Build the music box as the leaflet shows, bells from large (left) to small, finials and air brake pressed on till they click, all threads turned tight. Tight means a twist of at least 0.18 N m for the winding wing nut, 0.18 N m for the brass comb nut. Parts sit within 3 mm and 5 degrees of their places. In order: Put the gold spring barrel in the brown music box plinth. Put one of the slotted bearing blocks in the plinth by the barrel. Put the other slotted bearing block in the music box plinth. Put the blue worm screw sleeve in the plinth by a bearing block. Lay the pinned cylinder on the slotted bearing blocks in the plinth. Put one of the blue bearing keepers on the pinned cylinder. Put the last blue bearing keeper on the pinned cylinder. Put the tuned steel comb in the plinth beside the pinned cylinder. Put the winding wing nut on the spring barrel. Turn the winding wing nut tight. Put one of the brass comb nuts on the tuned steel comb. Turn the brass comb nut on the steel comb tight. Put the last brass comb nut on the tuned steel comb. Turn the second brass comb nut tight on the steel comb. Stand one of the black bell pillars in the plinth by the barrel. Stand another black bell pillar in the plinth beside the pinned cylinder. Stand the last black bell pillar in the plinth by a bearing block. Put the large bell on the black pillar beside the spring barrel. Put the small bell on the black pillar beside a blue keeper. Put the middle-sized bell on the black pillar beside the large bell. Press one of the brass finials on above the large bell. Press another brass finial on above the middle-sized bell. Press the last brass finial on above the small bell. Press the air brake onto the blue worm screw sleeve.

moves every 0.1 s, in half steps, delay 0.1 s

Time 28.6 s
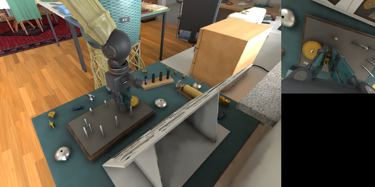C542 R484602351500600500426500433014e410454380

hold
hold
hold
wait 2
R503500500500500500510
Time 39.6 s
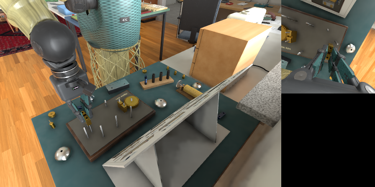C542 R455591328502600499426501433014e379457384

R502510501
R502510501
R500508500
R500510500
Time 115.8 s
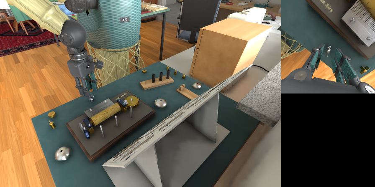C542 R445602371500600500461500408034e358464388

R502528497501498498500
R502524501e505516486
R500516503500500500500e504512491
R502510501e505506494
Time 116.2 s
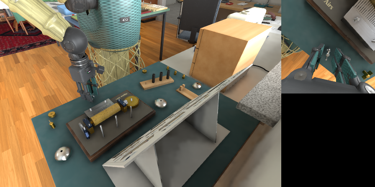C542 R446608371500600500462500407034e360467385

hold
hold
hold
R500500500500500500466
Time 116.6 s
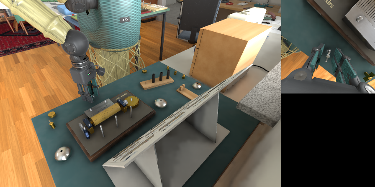C542 R446609371500600500462500407034e361467385

hold
hold
hold
hold
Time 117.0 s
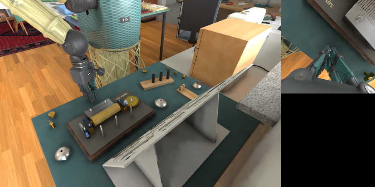C542 R446609371500600500462500407005e361467385

hold
hold
hold
R502476501
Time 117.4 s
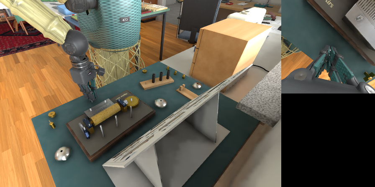C542 R446609371500600500462500407004e361467385

R503452500
R510428500500496500500e476474532
R525414496500490500500e483474530
R553426490500480500500e517476508
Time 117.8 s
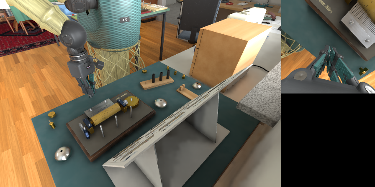C542 R448594370501600500466500406004e356462391

R579448482500470500500e552484484
R592474477502466501500e575494467
R594490478501464498500e579502462
R594496478500464497500e579508462
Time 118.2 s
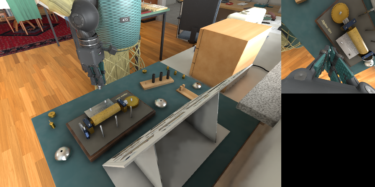C542 R467587366500600500490500400004e371459385

R594496478500464497500e578512463
R594502478500464497500e576516465
R586508482500468497500e571518469
R560518487498478499500e552518477
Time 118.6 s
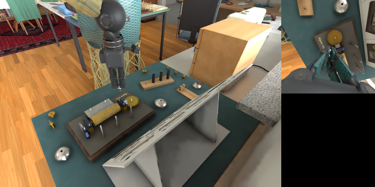C542 R485587362500600501514501401004e389462378

R530524493498488499500
R512522497500494497500
R503516500
R500508500
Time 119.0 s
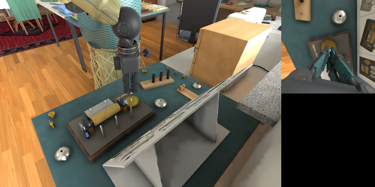C542 R491592360501600500522500403004e393465375

R500504500
hold
hold
hold
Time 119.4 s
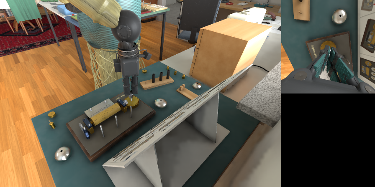C542 R491593360501600500522500402004e394465375

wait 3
R502500501
R502502501
R502504501
R502508501
R502508501
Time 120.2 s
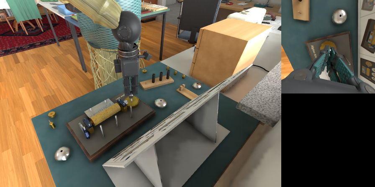C542 R491594360501600500522500402004e394465375

R500508500
R500508500
R499508502
R500508500
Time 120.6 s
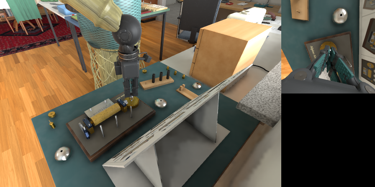C542 R491596360501600500522500402004e395466374

R502510501
hold
R500502500
hold
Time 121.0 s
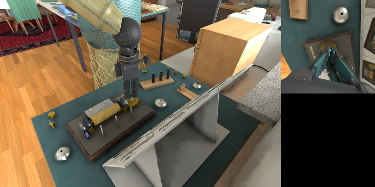C542 R491597360501600500522500402004e396466374

hold
R500500500500544500500e511488506
R502500501500588500500
R502500501500602500500e536462519
R502500501500602500500
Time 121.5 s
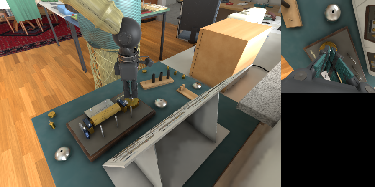C542 R491597360501600500470500404004e401461376

R502500501500602500500e544460525
R502500501500602500500
R502500501500602500500e553458530
R502500501502602501500
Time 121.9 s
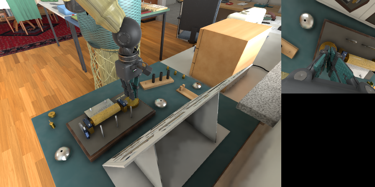C542 R491597360501600500417501445004e411452382

R502500501502602501500e560460533
R502500501502600501500
R502500501502602501500e565466539
R502500501502602501500
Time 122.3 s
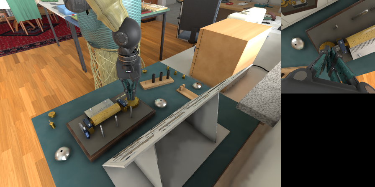C542 R491597360501600500404501529004e425443391

R500500503502600501500e567474538
R500500503502600501500e563478535
R500500503502602501500
R502500501502600501500e562486537
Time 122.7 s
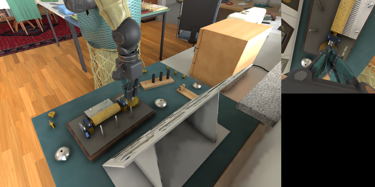C542 R491597360501600499444501583004e440437399

R503500502502600501500
R503500502502602501500e561492536
R502500504502602501500
R502500504502594501500
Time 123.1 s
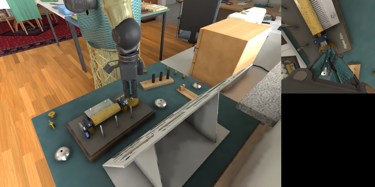C542 R491597360501600499518501598004e453435408

R503500502502558501500
hold
hold
R500500500500500500500
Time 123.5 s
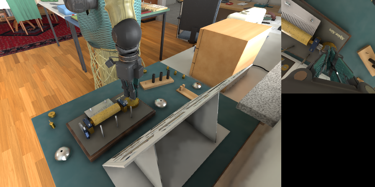C542 R491597360501600499552500586004e458435411

hold
hold
hold
R502500501500452500540
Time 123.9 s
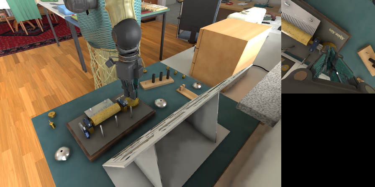C542 R491597360501600499552500585004e458435411

R503500502500404500500
R502502501500390500500e433508457
R500502500500390500500
R500500500500390500500
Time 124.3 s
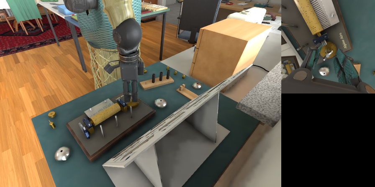C542 R491598360501600500467501594046e446437403

R500498500500390500500e428518456
R500498500500392500500
R500500500500392500500e425526453
R499500502500394500500
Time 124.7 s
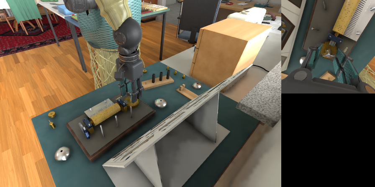C542 R491597360501600500412501548046e430441393

R500500500500392500500e425536456
R500500500500392500500
R500500500500392500500e431544458
R500500500500392500500
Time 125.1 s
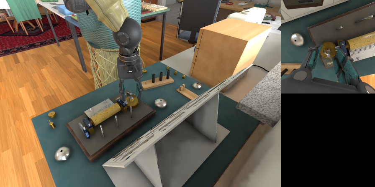C542 R491597360501600500410500457046e414450384

R500502500500392500500e439548464
R502500501500392500500
R502500501500392500500e447548470
R500498500500392500500
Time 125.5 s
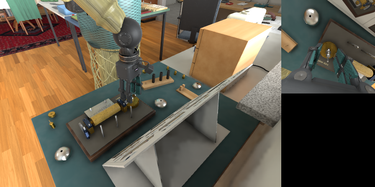C542 R491597360501600500471500404046e402460377

R499500502500392500500
R502500501500392500500e461542478
R502502501500394500500
R500500500500396500500
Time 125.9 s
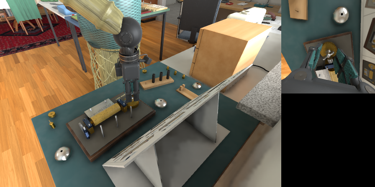C542 R491597360501600500541499409046e394469372

R500500500500398500500e474534485
R502498501500396500500
R500502500500396500500e477534488
R500500500500396500500
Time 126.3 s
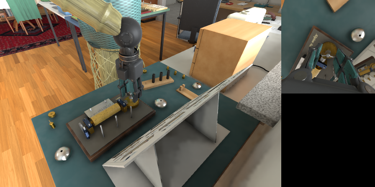C542 R491597360501600500594499465046e389476369

R500500503500396500500e482528491
R502498501500398500500
R500500500500396500500e484526491
R500500500500396500460
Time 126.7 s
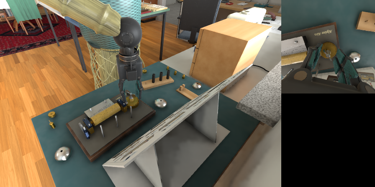C542 R491597360501600500586500552046e386482368

R500500500500396500460e485524494
R502500501500436500460
R502500501500520500466
R502498501500582500500e506482505
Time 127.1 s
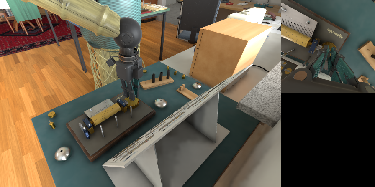C542 R491598360501600500575500566005e385484367

R502498501500602500500
R502498501500604500500e512476507
R502498501500604500500
R502498501500604500500e536444519
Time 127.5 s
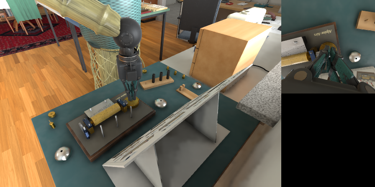C542 R491598360501600500600499493004e387479368

R502498501500604500500
R502498501500606500500
R502498501500604500500
R502498501502604501500e534460518
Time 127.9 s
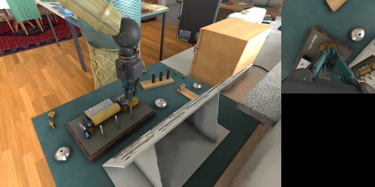C542 R491598360501600500571499430004e396467373

R502498501502606501500e534464518
R502498501502608501500
R502498501502608501500e544458525
R502498501500608500500e545458527
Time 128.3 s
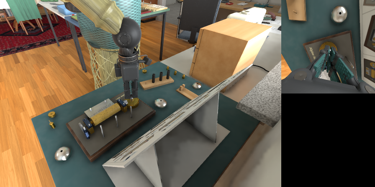C542 R491598360501600500487500401004e404458378

R502498501500610500500
R502498501502610501500e559454535
R502498501502610501500e561456536
R502498501500608503500e567458538
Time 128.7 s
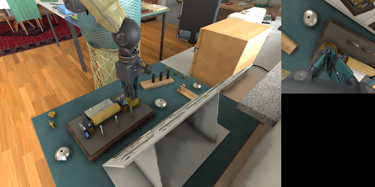C542 R491598360502600500424501435004e416448385

R502498501500610503500
R502498501502610501500
R502498501502608501500e570470543
R502498501502608501500
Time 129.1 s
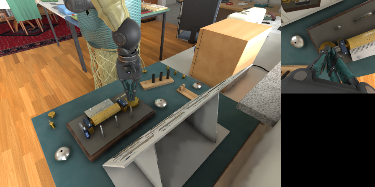C542 R491598360502600500403502524004e432440394

R502498501502608501500e569478542
R503498502502608501500
R503498502502608501500e565486539
R503498502502608501500
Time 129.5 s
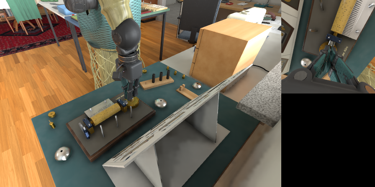C542 R491598360501600499444501583004e447436404

R503498502502608501500
R503498502502610501500e561496539
R503498502502608501500
R503498502503602500500
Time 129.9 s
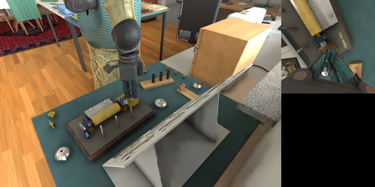C542 R491598360501600499524501597004e461435412

R503498502503566500500
R503498502502524501500
hold
hold
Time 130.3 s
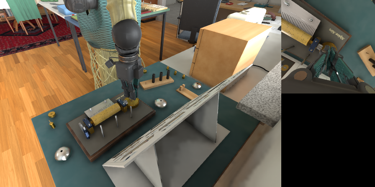C542 R491598360501600499552500585004e466436416

R502500501500500500500
hold
hold
hold
R502498501502450501540
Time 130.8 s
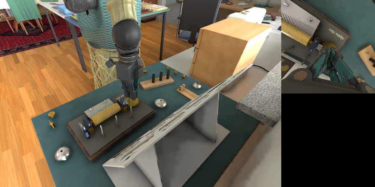C542 R491598360501600499553500585004e466436416

R503498502502404501500
R502498501500388500500e431498458
R499500502498388499500
R499500502501390498500
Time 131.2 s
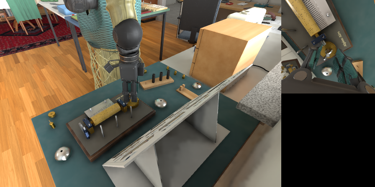C542 R491597360500600500488501599046e454435408

R500500500500390500500
R500500500500392500500e434512458
R500500500500392500500
R498500499498392499500e428520456
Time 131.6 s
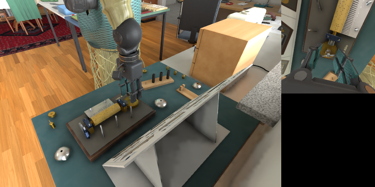C542 R491598360501600500412501548046e439438399

R500500500500392500500
R502500501500392500500
R500500500500392500500e425536456
R500498500500392500500
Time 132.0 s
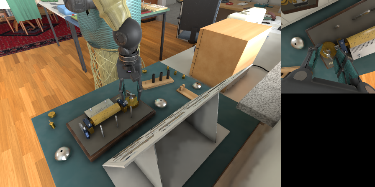C542 R491597360500600500406500467046e423444389

R500500500500392500500e427544457
R500500500500392500500
R500500500500392500500
R502500501500390500500e444548465
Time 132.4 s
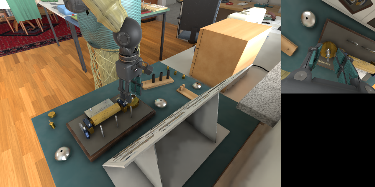C542 R491597360500600500461500408046e409454381

R502500501501390498500
R500500500501392498500
R500500500500392500500e460542477
R502500501498394499500
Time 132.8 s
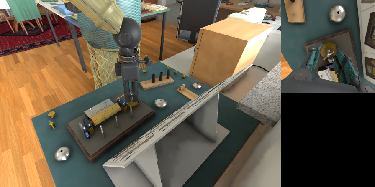C542 R491597360501600500533500405046e398464375

R499502502500396500500e466540482
R499500502500396500500
R500500500500396500500e474536485
R502498501500396500500
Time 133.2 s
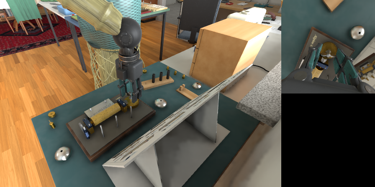C542 R491597360501600500595499468046e392472371

R502500501500398500500e480532487
R500500500500398500500
R500500500500396500460e480528490
R502500501500396500460
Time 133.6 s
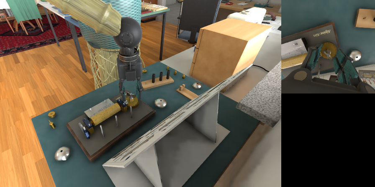C542 R491597360500600500593500536046e388479369

R502500501500398500460e482526491
R500500500500444500468
R500500500501528498500
R500500500500586500500
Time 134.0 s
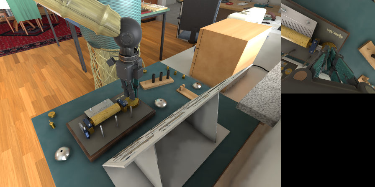C542 R491598360501600500570499572005e386481368

R502500501500604500500e528452516
R502500501500606500500e539440522
R502498501500604500500
R500498500499604502500
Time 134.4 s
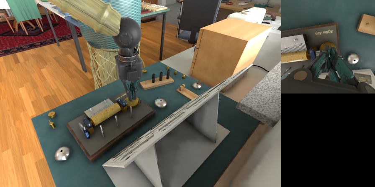C542 R491598360501600500599499510004e393471372

R500498500500604503500e532462517
R500498500502606501500
R502498501500606500500e537460521
R502498501500608500500
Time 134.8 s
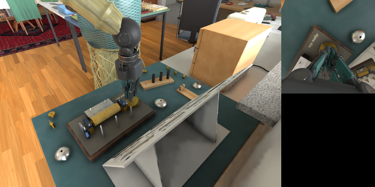C542 R491598360501600500576499435004e400462376

R502498501502610501500e545456527
R502498501502610501500
R502498501502608501500e556454532
R502498501500608503500e559456535
